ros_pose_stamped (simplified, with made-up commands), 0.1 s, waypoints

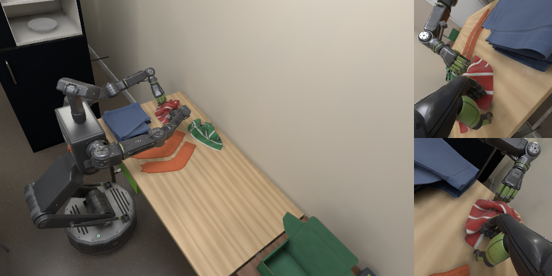R 610 39 839, 0 2 -100, 3 100 2, 39, tips 15 20 124, 21 74 125, 4 74 125, -12 75 122, -28 77 109. L 625 269 851, 25 -4 -97, 17 99 0, 41, tips 15 -18 124, 21 -75 126, 4 -74 125, -12 -75 122, -28 -76 109. Base. Camera -173 -1160 2217, 48 51 -72, 81 -57 14
right_pose: {position: {x: 0.6101, y: 0.0392, z: 0.8392}, orientation: {x: 0.017, y: 1.000, z: 0.012, w: 0.001}}
right_gripper: {position: 0.0390}
right_thumb: {thumb_x: 0.0151, thumb_y: 0.0200, thumb_z: 0.1245}
right_index: {index_x: 0.0215, index_y: 0.0735, index_z: 0.1254}
right_middle: {middle_x: 0.0038, middle_y: 0.0744, middle_z: 0.1250}
right_ring: {ring_x: -0.0124, ring_y: 0.0746, ring_z: 0.1217}
right_little: {little_x: -0.0277, little_y: 0.0768, little_z: 0.1089}
left_pose: {position: {x: 0.6251, y: 0.2690, z: 0.8510}, orientation: {x: 0.085, y: 0.988, z: -0.010, w: 0.125}}
left_gripper: {position: 0.0408}
left_thumb: {thumb_x: 0.0153, thumb_y: -0.0185, thumb_z: 0.1243}
left_index: {index_x: 0.0210, index_y: -0.0745, index_z: 0.1256}
left_middle: {middle_x: 0.0040, middle_y: -0.0740, middle_z: 0.1253}
left_ring: {ring_x: -0.0123, ring_y: -0.0751, ring_z: 0.1216}
left_little: {little_x: -0.0279, little_y: -0.0764, little_z: 0.1088}
base: {forward: 0.0000, left: 0.0000, turn_left: 0.000}

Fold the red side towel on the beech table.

right_pose: {position: {x: 0.6086, y: 0.0390, z: 0.8375}, orientation: {x: 0.017, y: 1.000, z: 0.012, w: 0.001}}
right_thumb: {thumb_x: 0.0152, thumb_y: 0.0207, thumb_z: 0.1245}
right_index: {index_x: 0.0205, index_y: 0.0737, index_z: 0.1256}
right_middle: {middle_x: 0.0038, middle_y: 0.0745, middle_z: 0.1249}
right_ring: {ring_x: -0.0124, ring_y: 0.0737, ring_z: 0.1216}
right_little: {little_x: -0.0277, little_y: 0.0761, little_z: 0.1089}
left_pose: {position: {x: 0.6247, y: 0.2686, z: 0.8489}, orientation: {x: 0.085, y: 0.988, z: -0.009, w: 0.125}}
left_gripper: {position: 0.0338}
left_thumb: {thumb_x: 0.0153, thumb_y: -0.0223, thumb_z: 0.1243}
left_index: {index_x: 0.0210, index_y: -0.0704, index_z: 0.1255}
left_middle: {middle_x: 0.0040, middle_y: -0.0714, middle_z: 0.1253}
left_ring: {ring_x: -0.0123, ring_y: -0.0725, ring_z: 0.1216}
left_little: {little_x: -0.0278, little_y: -0.0724, little_z: 0.1088}
base: {forward: 0.0006, left: -0.0007, turn_left: 0.000}
